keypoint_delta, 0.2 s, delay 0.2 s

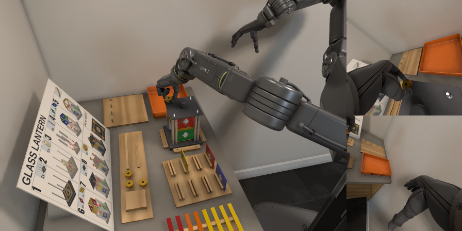R 283 445 961, 0 100 0, -85 0 53, 81, tips 13 -10 103, 18 89 104, 3 90 105, -11 90 102, -24 88 86. L -20 530 740, 0 100 0, 85 0 -52, 10, tips 12 -23 104, 13 -56 105, 5 -37 60, -8 -34 53, -17 -33 48. Base. Camera 695, -1 64 77, 100 1 0

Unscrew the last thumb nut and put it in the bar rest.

R500500500 L501495500491499505509499494t501487496i502515496m500500497r500500498l501499497 B500500500
